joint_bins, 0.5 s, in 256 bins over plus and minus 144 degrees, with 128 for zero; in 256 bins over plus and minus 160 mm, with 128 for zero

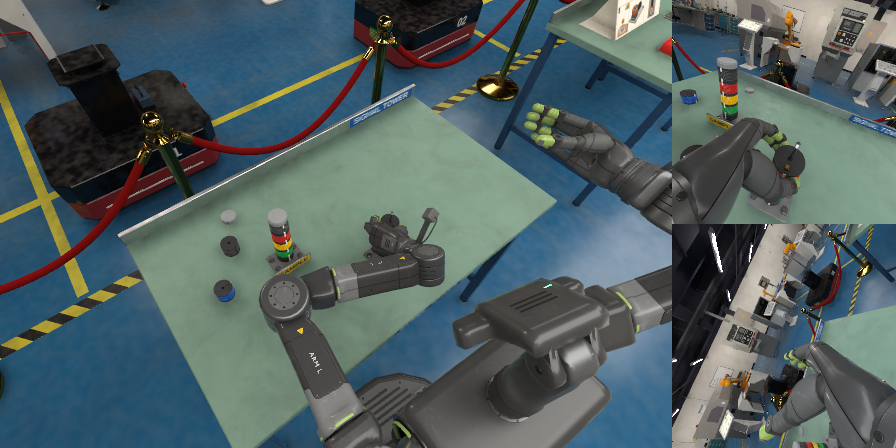R joints 49 116 27 133 -84 66 -20, 292 -269 562, 80 59 7, 59 -76 -27, 96, tips 15 -12 123, 21 106 124, 4 106 125, -13 107 122, -28 104 102. L joints 93 0 -90 109 32 -102 162, 457 -147 163, 49 -59 -65, -76 -65 2, 42, tips 15 -17 124, 23 -74 125, 6 -74 125, -10 -43 56, -22 -42 51. Torso joints 257. Base. Camera 78 272 970, 47 -31 -83, -54 -84 1

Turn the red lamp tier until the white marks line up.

128 128 128 128 128 128 128 255 128 128 128 128 128 128 128 128 128 128 128 128 128 128 128 127 127 128 127 127 127 129 73 127 127 128 129 128 128 128 128 128 128 128 128 128 128 128 128 128 128 128
